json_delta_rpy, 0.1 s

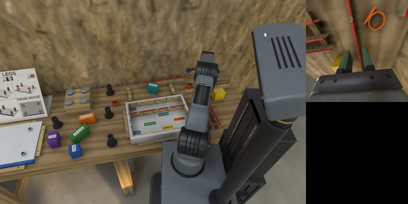R -73 -580 89, -1 0 -100, 25 -97 0, 28. Base. Camera 192 444 957, 4 -69 -73, -100 -5 -1

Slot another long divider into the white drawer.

{"arm": {"position": {"x": -0.7, "y": 0.0, "z": -7.1}}}
